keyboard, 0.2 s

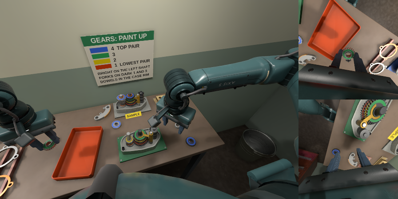R 88 387 265, 9 99 11, -80 0 60, 51. L -336 390 200, 0 100 0, -86 0 -52, 35. Base. Camera 497, 0 69 72, 100 0 0

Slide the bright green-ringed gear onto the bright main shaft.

R> d39 f22 s3 k3 e5 j2 L> d38 r10 w6 q8 x35
